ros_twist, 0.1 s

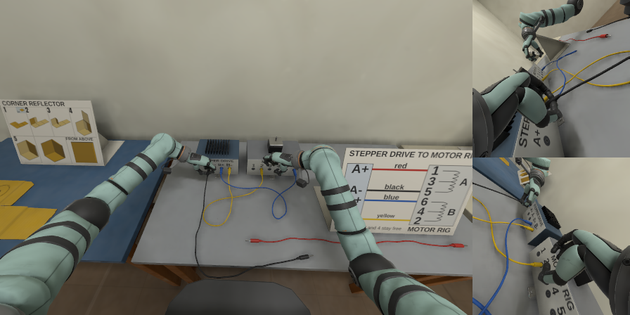R 524 -114 117, 19 23 -96, 59 75 29, 14, tips 14 21 91, 14 58 92, 5 37 62. L 525 131 75, 0 -29 -96, -3 96 -29, 2, tips 15 -28 90, 16 -47 91, 5 -37 53. Base. Camera 107 3 599, 70 3 -71, 4 -100 0

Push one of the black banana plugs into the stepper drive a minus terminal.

right_twist: {linear: {x: 0.000, y: 0.000, z: 0.000}, angular: {x: 0.00, y: 0.00, z: 0.00}}
right_gripper: {position: 0.014}
right_thumb: {thumb_x: 0.000, thumb_y: 0.000, thumb_z: 0.000}
right_index: {index_x: 0.000, index_y: 0.000, index_z: 0.000}
right_middle: {middle_x: 0.000, middle_y: 0.000, middle_z: 0.000}
left_twist: {linear: {x: 0.020, y: -0.017, z: -0.085}, angular: {x: -0.02, y: -0.03, z: -0.04}}
left_gripper: {position: 0.000}
left_thumb: {thumb_x: 0.000, thumb_y: 0.000, thumb_z: 0.000}
left_index: {index_x: 0.000, index_y: 0.000, index_z: 0.000}
left_middle: {middle_x: 0.000, middle_y: 0.000, middle_z: 0.000}
cmd_vel: {linear: {x: 0.000, y: 0.000}, angular: {z: 0.00}}
